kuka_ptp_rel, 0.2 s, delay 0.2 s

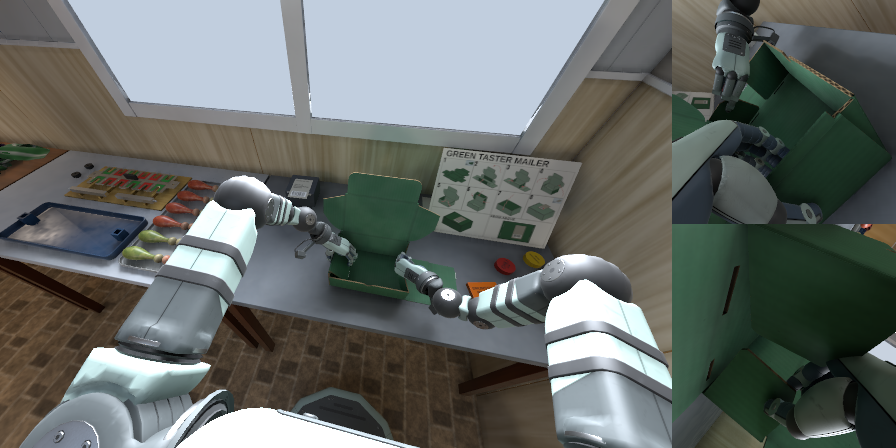R joints 92 19 10 94 -60 35 -157, 572 -117 66, 94 -5 -35, 5 100 0, 0, tips 13 38 102, 13 47 105, 6 38 52, -8 36 47. L joints 102 0 -7 69 -51 -21 -65, 528 86 44, 2 -4 -100, -4 100 -4, 46, tips 13 -13 105, 18 -70 104, 4 -72 104, -10 -69 102. Torso joints 766. Base. Camera 125 13 697, 64 14 -75, 21 -98 0

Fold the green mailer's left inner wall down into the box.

R: PTP_REL {A1 0.02, A2 -0.02, A3 0.02, A4 -0.03, A5 0.07, A6 -0.01, A7 0.07}
R: GRIP(0.2)
L: PTP_REL {A1 -0.39, A2 0.43, A3 0.20, A4 -0.30, A5 -0.42, A6 0.13, A7 -0.28}
L: GRIP(32.6)
L: SET_ring({ring_x -0.4, ring_y -0.9, ring_z -0.1})
